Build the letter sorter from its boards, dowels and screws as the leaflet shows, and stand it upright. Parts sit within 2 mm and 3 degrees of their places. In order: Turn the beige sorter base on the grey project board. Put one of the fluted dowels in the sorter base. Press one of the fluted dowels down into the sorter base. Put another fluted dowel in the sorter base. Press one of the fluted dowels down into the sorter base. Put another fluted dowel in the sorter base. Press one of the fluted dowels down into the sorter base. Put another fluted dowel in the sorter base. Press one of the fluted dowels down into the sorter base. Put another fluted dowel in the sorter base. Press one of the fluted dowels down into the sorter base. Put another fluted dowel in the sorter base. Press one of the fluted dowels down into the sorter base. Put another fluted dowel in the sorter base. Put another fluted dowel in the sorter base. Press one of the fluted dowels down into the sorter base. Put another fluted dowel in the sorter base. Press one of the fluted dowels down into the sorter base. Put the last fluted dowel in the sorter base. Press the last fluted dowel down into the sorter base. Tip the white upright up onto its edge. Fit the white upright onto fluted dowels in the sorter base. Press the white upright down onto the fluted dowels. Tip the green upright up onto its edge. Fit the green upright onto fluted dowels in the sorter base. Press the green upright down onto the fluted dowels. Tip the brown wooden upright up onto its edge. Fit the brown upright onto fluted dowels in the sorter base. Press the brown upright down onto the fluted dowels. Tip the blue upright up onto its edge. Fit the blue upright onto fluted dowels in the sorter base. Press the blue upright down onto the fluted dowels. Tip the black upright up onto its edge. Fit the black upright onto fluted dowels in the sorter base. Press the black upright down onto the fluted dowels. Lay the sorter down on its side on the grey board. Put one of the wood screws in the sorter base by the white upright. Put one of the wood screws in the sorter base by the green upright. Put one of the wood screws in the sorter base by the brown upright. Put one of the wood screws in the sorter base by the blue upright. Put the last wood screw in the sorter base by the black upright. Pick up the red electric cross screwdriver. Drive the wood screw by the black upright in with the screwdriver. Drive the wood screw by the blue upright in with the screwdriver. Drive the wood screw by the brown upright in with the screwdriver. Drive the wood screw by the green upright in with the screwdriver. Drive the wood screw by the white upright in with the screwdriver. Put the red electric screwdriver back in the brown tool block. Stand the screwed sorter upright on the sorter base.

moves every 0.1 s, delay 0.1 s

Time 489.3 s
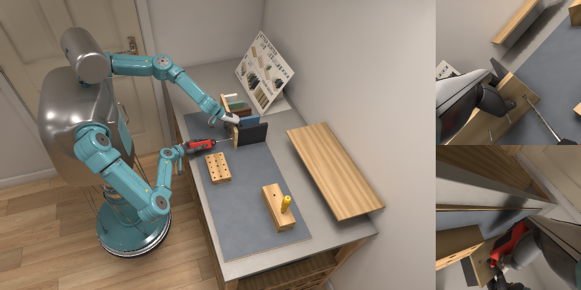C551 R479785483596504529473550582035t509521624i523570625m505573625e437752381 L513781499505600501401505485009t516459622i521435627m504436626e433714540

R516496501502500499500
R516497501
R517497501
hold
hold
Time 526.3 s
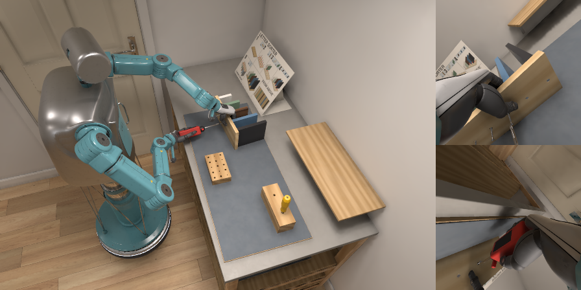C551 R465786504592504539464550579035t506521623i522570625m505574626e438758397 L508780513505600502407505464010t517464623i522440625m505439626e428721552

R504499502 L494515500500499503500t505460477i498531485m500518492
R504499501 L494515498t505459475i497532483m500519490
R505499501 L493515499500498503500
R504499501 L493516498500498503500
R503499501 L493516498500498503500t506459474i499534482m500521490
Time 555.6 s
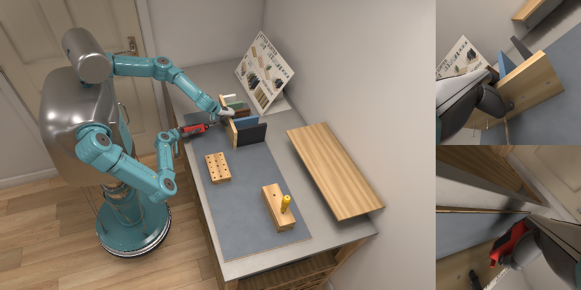C551 R468786509593506536466550580036t510520623i523569625m505573626e440758404 L508782512504600503410504457012t512458621i523432627m512430628e429722549

R484500508501501500500 L500491500t501502500i500498500m500498499
R487500517500502499500e495506521 L500482500t501512502i499498499m498498498
R490500523500503499500t505534489 L500474501t502517504i498500499m496501498e503484504
R492499525500503500500 L500469501t502512503i498501499m495504499e503481505
R494500524500502500500 L499469501t501506502m497504499
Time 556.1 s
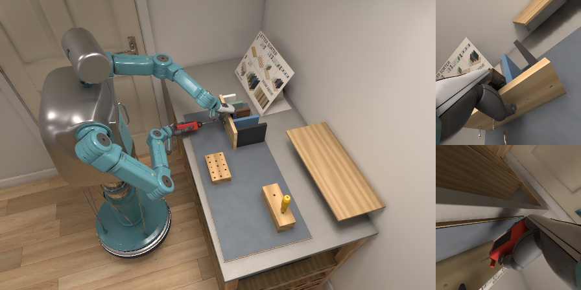C551 R461786515594505533469550581036t510520623i523569625m505573626e436762411 L508775513503600502410504457025t514468622i523430626m510427626e430718550

R496500520500502500500 L499474506500501500500i499501500m497503499
R498500513t504534489 L497482515500503500500m497504499
R499499507 L495490524500505500500i500501500
L495496530500506500500m499501500
R501500500 L495499532500506500500
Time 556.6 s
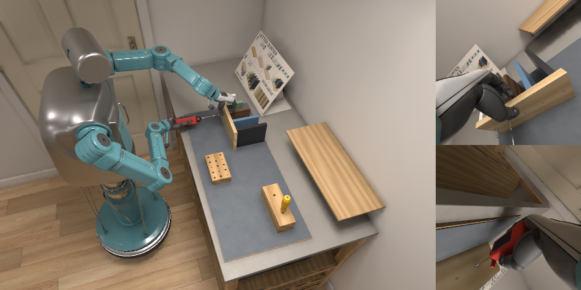C551 R459786523595505530471550582036t508521623i522569625m505573626e434763421 L507764518504600502408504461028t515474624i521431626m504432625e428712558

L494500533499506500500e485496529
L494500533499506500500
Rt504533490i498478493m500486495 L494499533500506500500
L495499529500505500500
L496499522500504500500
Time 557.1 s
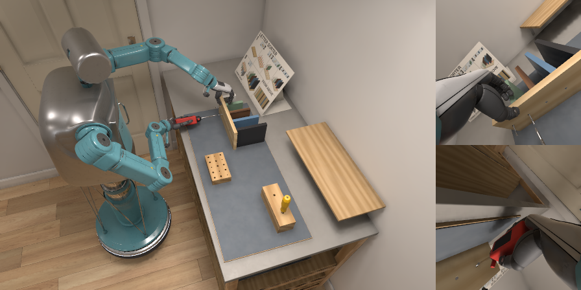C551 R459786523595505531471550582036t508521623i522569625m505573626e434763421 L504763536504600501404505471028t515474624i521431626m504432625e420711573

L497500513
Rt503532490i498479493 L499500505500501500500
hold
hold
hold
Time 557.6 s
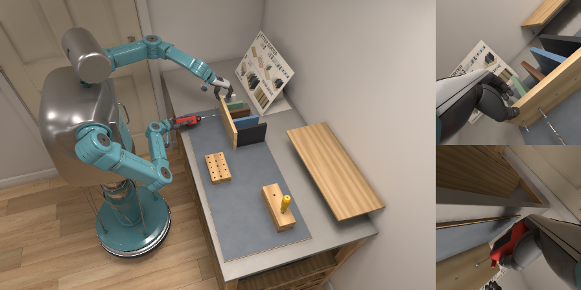C551 R459786523595505531471550582036t507521623i522569625m504573626e434763421 L503763542505600501403505475028t515474624i521431626m504432625e416711577

Rt503532490 L499504500
L498507499
R501500499 L498513499
R502500499 L499517499
R502499499 L500520499
R502499499 L500521500
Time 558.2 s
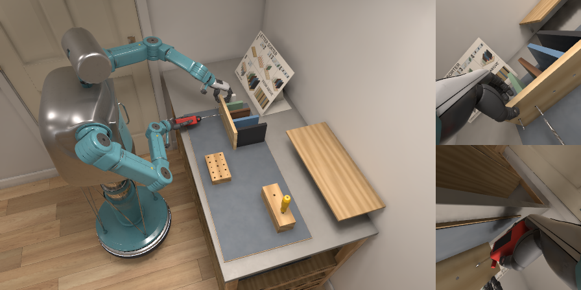C551 R459786523595505531471550582035t507521623i522569625m504573626e434763420 L502768542505600501403505475028t515474624i521431626m504432625e416714577

L500521501
Rt502531490 L500521500
L500517500e500505498
L499512500
L500505500
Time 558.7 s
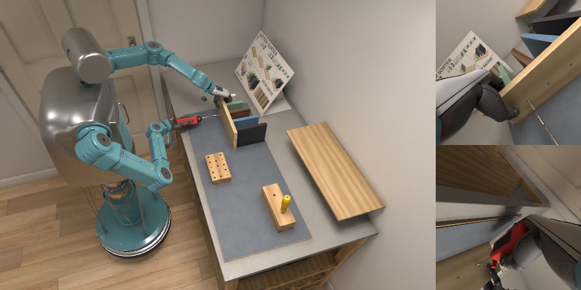C551 R460786523595505530471550582035t506521623i522569625m504573626e434763420 L502778542504600501403505475028t515474624i521431626m504432625e416719576

hold
hold
Lt501498500i500504500m500503500
Lt501495500i500506500m500505500
Li500506500m500505500
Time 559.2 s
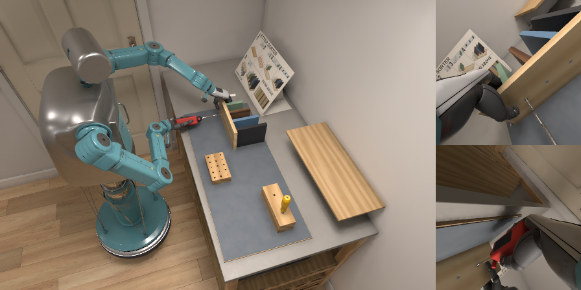C551 R460786523595505531471550582035t506521623i522569625m504573626e434763420 L502780542505600501403505475025t515473624i521434626m504434625e416719575

Lt500496500i500506500m500505500
Lt500496500i500506500m500505500
Lt500496500i500504500m500505500
Lt500496500i500501499m500500499
Lt501482494i499515495m500507497
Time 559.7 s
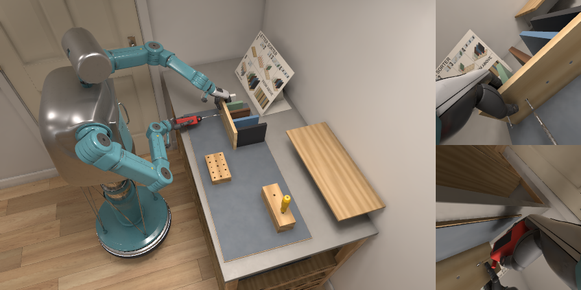C551 R460786523595505531471550582035t506521623i522569625m504573626e434763420 L503780542505600501403505475013t515468625i522440626m504440626e416719575

Lt504465482i498527487m501513493
Lt507454470i497535480m501519490
Rt501531490 Lt507455472
Lt507455471i498535480m500519491
Lt507456472m499518491
Lt506459476i497532483m498517492
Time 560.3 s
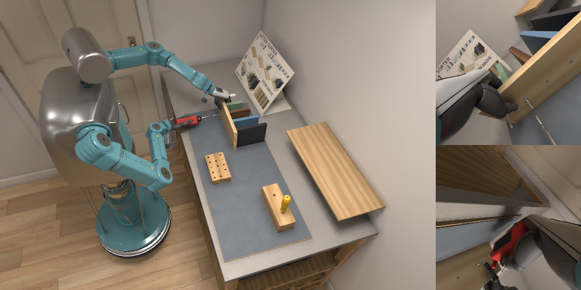C551 R460786523595505531471550582035t505521623i522569625m504573626e434763420 L502780542505600501403505475009t516465624i521441626m507441625e416719575

Lt505462479i498529485m500515492
Lt505466483i498526488m503513494
Lt504471487i498523490m503511495
Lt503473489i498521491
Lt502476490i498520492m501510496
Lt502477490i498519492
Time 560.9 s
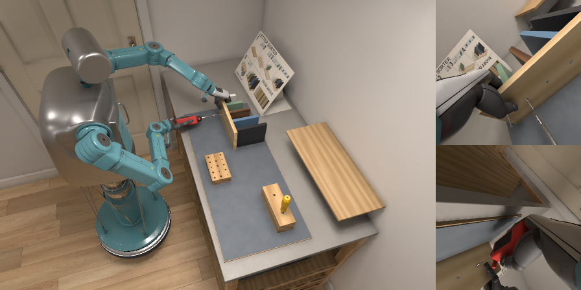C551 R460786523595505531471550582035t505521623i522569625m504573626e434763420 L502780542505600501403505475010t516466624i521441626m504441625e416719575

Lt502475490i498520492
R500500500500501500500 Lt502472488i497521490m501511495
Lt503468485i498524488m501512494
R500500500499501501500 Li498524489
R501500500 Lt504467484i497525488
R502499501 Lt504466483m500512494
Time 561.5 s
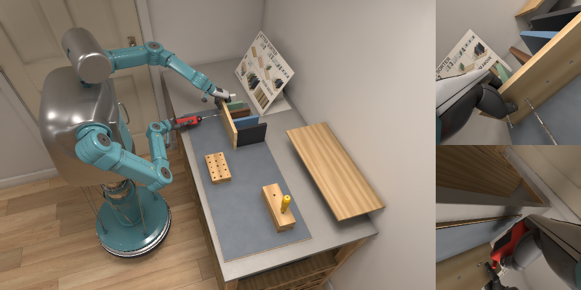C551 R460787523595506529472550582035t505521623i522569625m504573626e434763421 L502780542505600501403505475010t516466624i522442626m504441625e416719575

R503499501 Li497525488
R503499501
R503500500
R503500500 Lt503468485i497524489
R504499501
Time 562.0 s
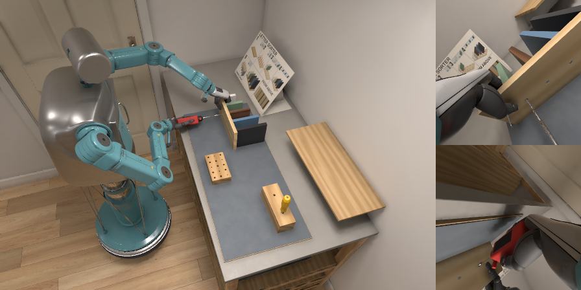C551 R461786523595506529472550582035t505521623i522569625m504573626e435763421 L502780542505600501403505475010t516466624i522442626m503441625e416719575

R504499501
R505499501 Lt503470486i497523489m502511495
R506498501 Lt503471487
R507498501 Li497523490
hold
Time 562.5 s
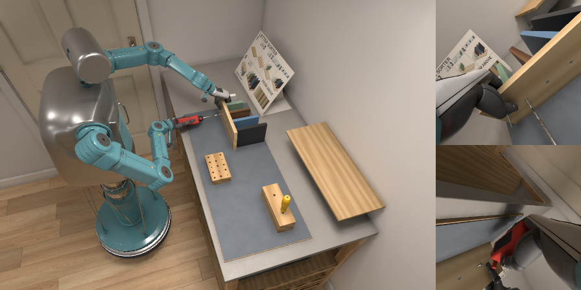C551 R462786524595507530471550582035t505521623i522569625m504573626e435762421 L503780542505600501403505475010t516466624i523441626m505441625e416719575

hold
hold
hold
hold
hold
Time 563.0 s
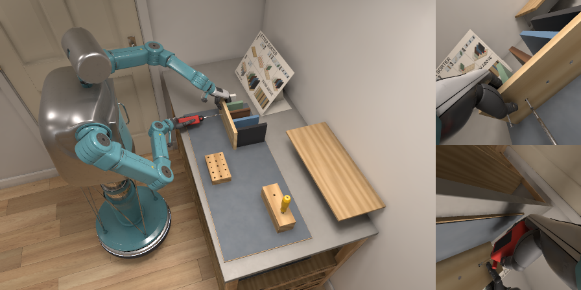C551 R463786524595507529471550582035t505521623i522569625m504573626e435762421 L503780542505600501403505475010t516466624i522441626m505441626e416719575

hold
L497504499500501501500
R505498501 L495507499500502502500
L493511499500502503500
R506498501 L492515498500502504500t502471487i498525488
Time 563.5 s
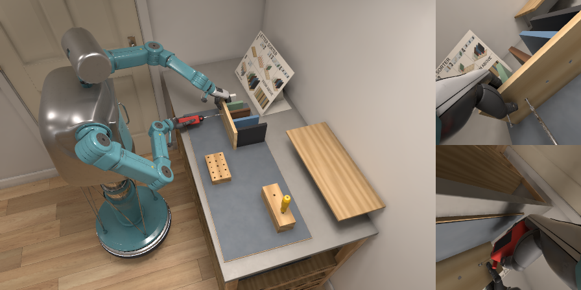C551 R463786524595507529471550581035t505521623i522569625m504573626e435762421 L503780542505600501403505476010t516465624i522441626m505440626e416719575

L490518498500502504500t503470486m500513494
R507498501 L489520499500503505500t504469485i498527488
L490520500t505467482i500531485m500517492
Lt505464479i499535482m500519491
R508499501 Lt505463478i497537481m501520491
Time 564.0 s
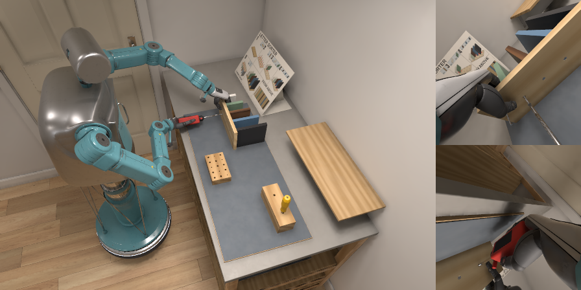C551 R463786524595507529471550581035t505521623i522569625m504573626e435762422 L502781542503600501402504480009t516461622i522437627m504437626e415720576

Lt506463477i498538480m502521490
R508498502
hold
hold
Rt503532491i499479493 L492518499
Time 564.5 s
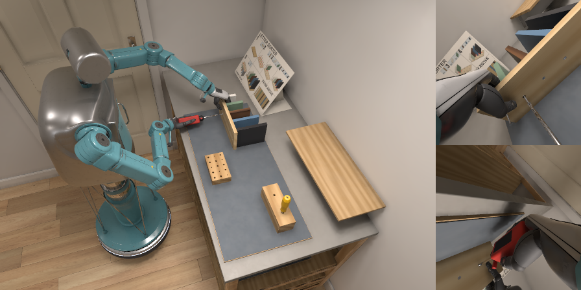C551 R463786524595507529471550582035t505521623i522569625m504573626e435762422 L501781542504600502402504480009t516460622i521436627m505437626e415720576

R509498501 Lt505464478i498537481
hold
R509499501 L492518499499501504500t505465479m500520491
hold
R509498502
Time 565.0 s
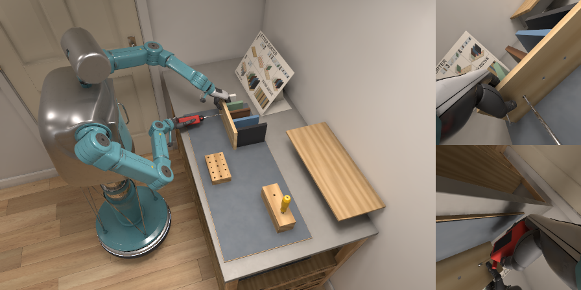C551 R463786524595507530471550581035t505521623i522569625m504573626e435762422 L501781542504600501402504480009t516460622i521436627m505437626e415720576

L492518498
R510498501
Rt504533490
R510499501
Lt505466480i498536482
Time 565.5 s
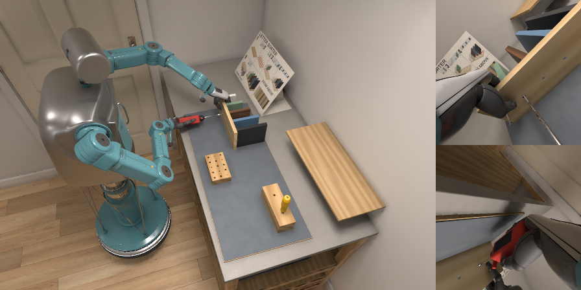C551 R463786524595507529471550581035t505521623i523568625m505573626e435762422 L501781542504600501402504480009t516460622i521436627m505437626e415720576

Rt504534489i498478492m500485495 L492517498500501504500
R510498502t505535489
R511498502
hold
Rt513536489m500484495
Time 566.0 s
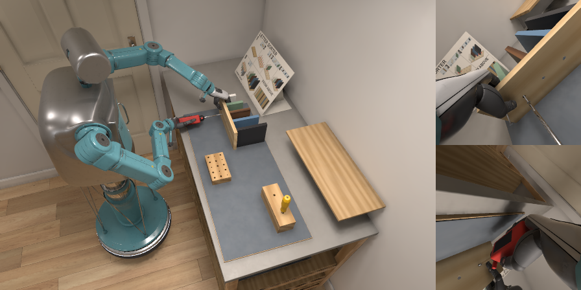C551 R463786524595507529471550581035t505521623i522568625m504573626e435762422 L501781542504600501402504481009t517460622i521436627m505437626e415720576

hold
R511499501
hold
hold
R512499501
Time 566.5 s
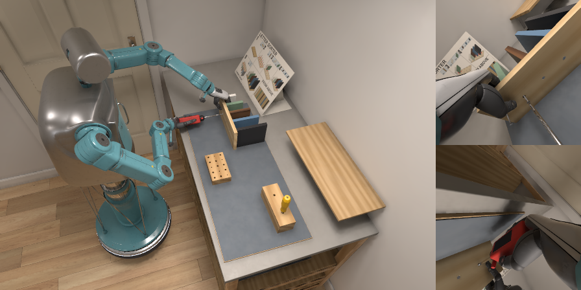C551 R464786525595506530471550581035t508520623i523569625m504573626e436762422 L501781542504600501402504481009t517460622i521436627m505437626e415720576

hold
hold
hold
R512500501 L492517497499501504500
hold
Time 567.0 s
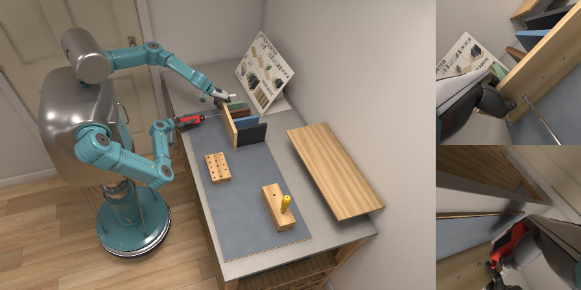C551 R464786525595506530471551581035t508520623i523569625m504573626e436762422 L501781542504600501402504481009t517460622i521436627m505437626e415720576

R512499501 L492517497500501504500
R512499501
hold
R512499501
hold
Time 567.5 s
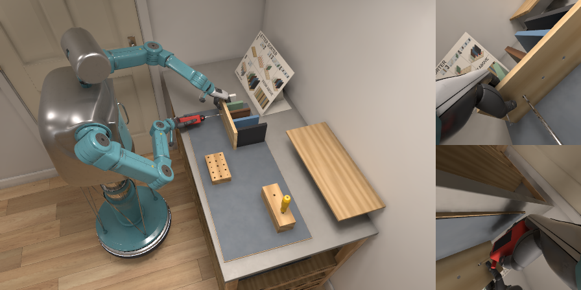C551 R464786525595506530471551581035t508520623i523568625m504573626e436762422 L501781542504600501402504481009t517460622i521436627m505437626e415720576

R512499501
hold
hold
hold
hold
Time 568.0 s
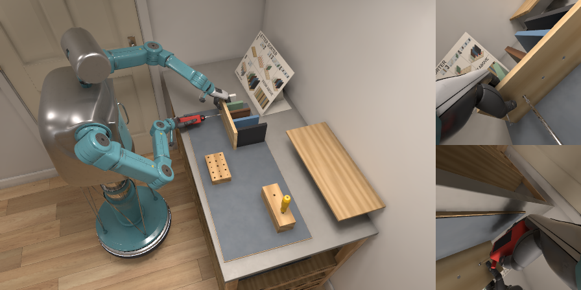C551 R464786525595506530471551581035t508520623i523568625m504573626e436762422 L501781542504600501402504481009t517460622i521436627m505437626e415720576

hold
hold
Rt510535489m500485495
hold
R511499500 L492517497499501504500
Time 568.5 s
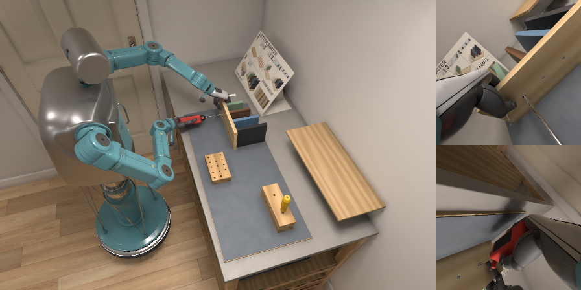C551 R465786525595506530471551581035t508520623i523568625m504573626e436761422 L501781542504600501402504481009t517460622i521436627m505437626e415720576

R511499500501501501500
R511499501
R512499501
hold
hold
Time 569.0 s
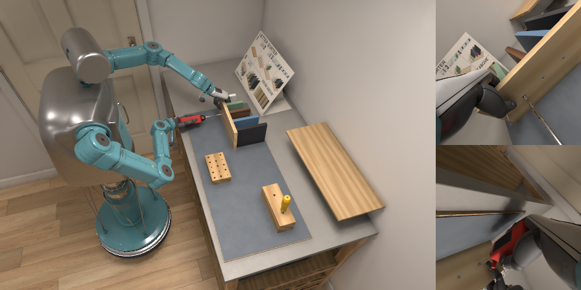C551 R465786525595506530471551581035t508520623i523568625m504573626e436761422 L501781542504600501402504482009t517460622i521436627m505437626e415720576

L492518497
hold
R513499501
L491518497500501505500
R513499500501501501500
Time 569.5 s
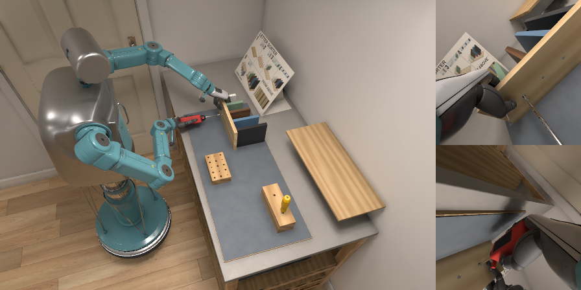C551 R465786525595506530471551581035t507520623i523568625m504573626e436761422 L501781542504600501402505482009t517460622i521436627m505437626e415720576

hold
R513499501 L491519496499501504500
R513499501
hold
Lt504466479i498538481
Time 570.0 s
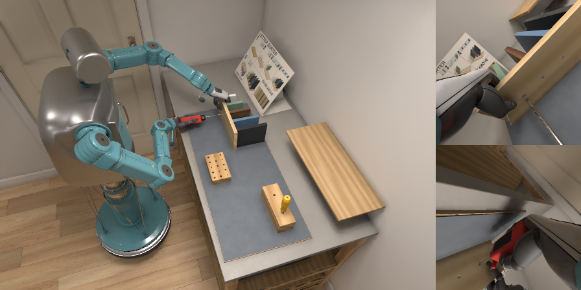C551 R465786525595506530471550581035t507520623i523568625m504573626e436761422 L501781542505600501402505482009t517460622i521436627m505436626e415720577

R514499501
hold
R514498500501501501500
hold
R514499501 Lt505465479m500521490
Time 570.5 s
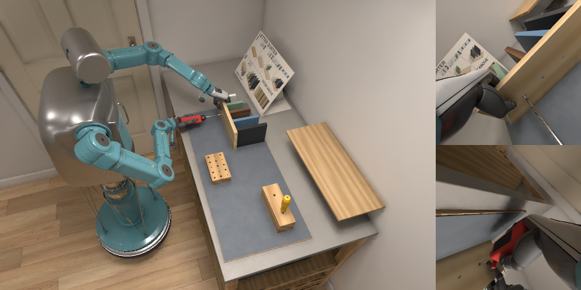C551 R465786525595507530471550581035t507520623i523568625m504573626e436761422 L501781542505600501402505482009t517459621i521436627m505436626e415720577

R514499501501501501500 L491520496
hold
hold
R515499500
L491520496499502505500
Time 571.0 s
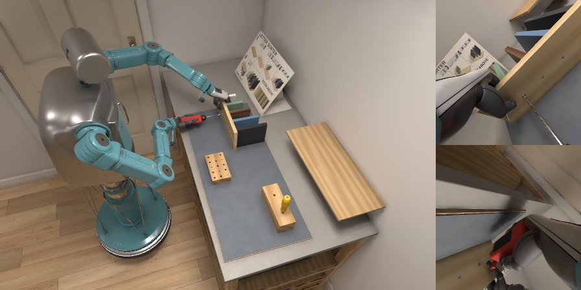C551 R466786525595507530471550582035t507520623i523568625m504573626e436761422 L501781542505600501402505482009t517459621i521435627m506436626e415720577

hold
R515499501
hold
R515499501501501501500 L491521496
hold
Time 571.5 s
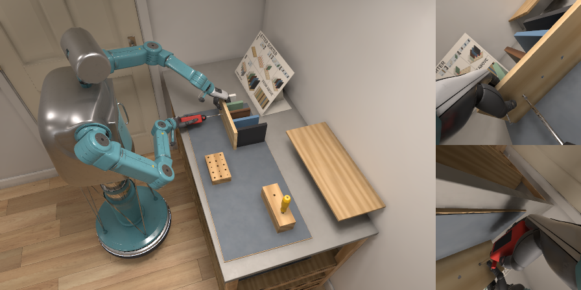C551 R466786525595507530471550581035t507520623i523568625m504573626e437761422 L501781542505600501402505483009t517459621i521435627m506436626e414720577

hold
R516499501
L491521495
hold
hold
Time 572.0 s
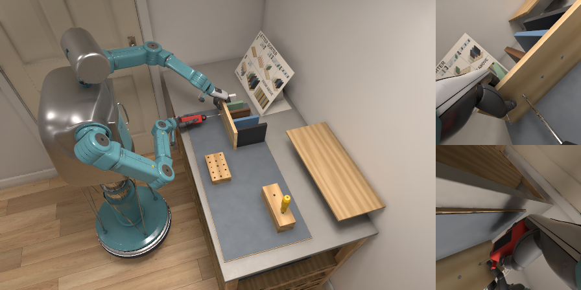C551 R466786525595507530470550582035t507520623i523568625m504573626e437761422 L501781542505600501402505483009t517459621i521435627m506436626e414720577

R516499501
hold
hold
hold
hold
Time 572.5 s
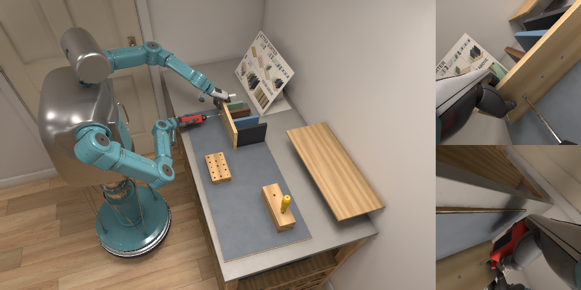C551 R466786525595507530470550581035t507520623i523568625m504573626e437761422 L501781542505600501402505483009t517459621i521435627m506436626e414720577

hold
hold
hold
R515499500
L491522495
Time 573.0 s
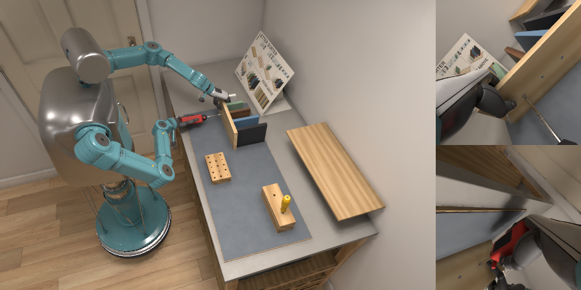C551 R466786525595507530470550581035t507520623i523568625m504573626e437761422 L501781542505600501402505483009t517459621i521435627m506436626e414720577

hold
R515499501
hold
R516499501
hold
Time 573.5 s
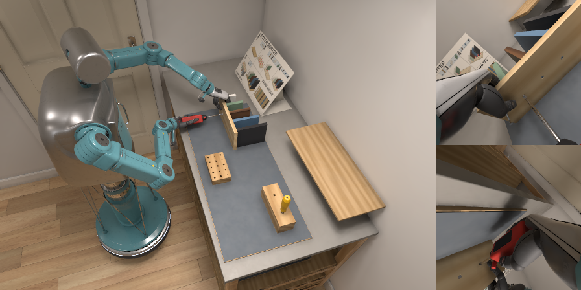C551 R467786525595507530470550581035t507520623i523568625m504573626e437761422 L501781542505600501402505483009t517459621i521435627m506436626e414720577

hold
hold
R516499501
hold
R517499500 L490522495
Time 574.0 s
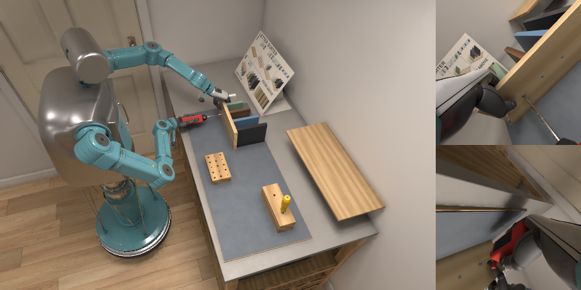C551 R467786525595507530470550581035t507520623i523568625m504573626e437761422 L501781542505600501402505483009t517459621i521435627m506436626e414720577

hold
hold
R517499501
hold
Lt505465478i498540480m499522490
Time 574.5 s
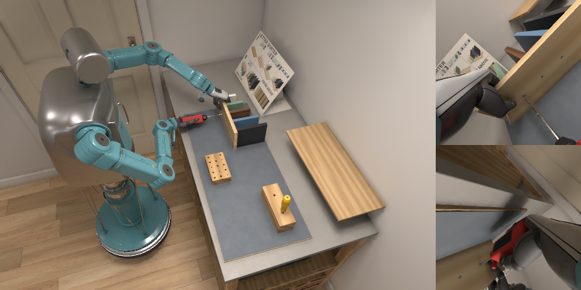C551 R467786525595507530470550581035t507520623i523568625m504573626e437760422 L501781542505600501402505483009t517458621i521435627m506435627e414720577

R518499501
hold
hold
L490522495500501506500t505466479
R518498501
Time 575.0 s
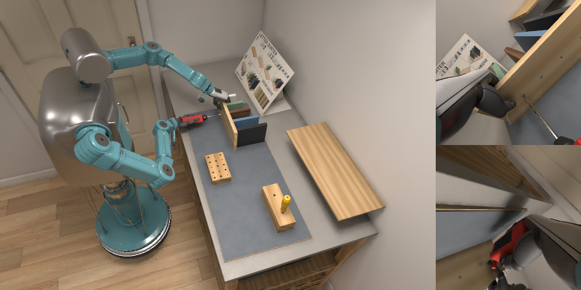C551 R467786525595507530470550581035t507520623i523568625m504573626e437760422 L501781541505600501402505484008t516458621i520434627m503436627e414720577

hold
R518499501502501501500
R518499501
R519499500
R519499500501501501500
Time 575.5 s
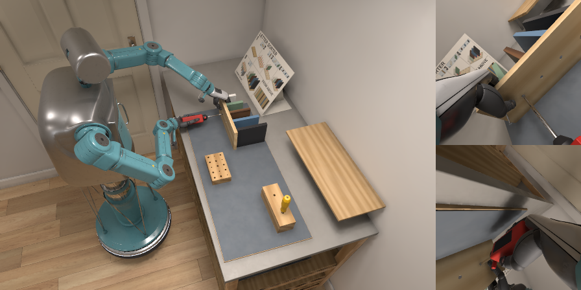C551 R467786525595507531470549582035t507520623i523568625m504573626e437760422 L501781541505600501401505484008t516458621i520434627m503435627e415720577

hold
R519499501 L490523495
hold
hold
R519499501
